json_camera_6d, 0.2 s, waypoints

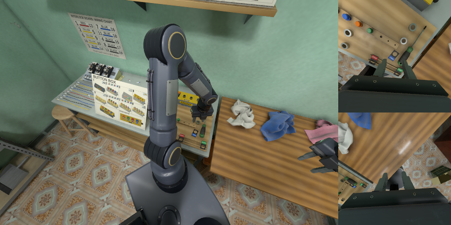R 536 197 466, 0 57 82, 44 74 -51, 39. L 178 46 741, 0 57 82, 100 -7 5, 44. Base. Head 60 55. Camera 1558, 0 -57 -82
{"right": {"position": [0.536, 0.197, 0.466], "rotation": [0.899, -0.360, 0.248, 0.437, 0.740, -0.511], "gripper": 0.039}, "left": {"position": [0.178, 0.046, 0.741], "rotation": [-0.090, -0.821, 0.564, 0.996, -0.074, 0.051], "gripper": 0.044}, "base": [0.000, 0.000, 0.000], "head": [1.043, 0.964]}

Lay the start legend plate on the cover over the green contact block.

{"right": {"position": [0.536, 0.197, 0.466], "rotation": [0.895, -0.368, 0.252, 0.446, 0.736, -0.510], "gripper": 0.039}, "left": {"position": [0.215, 0.138, 0.697], "rotation": [0.288, -0.790, 0.541, 0.958, 0.237, -0.163], "gripper": 0.044}, "base": [0.000, 0.000, 0.000], "head": [1.043, 0.964]}
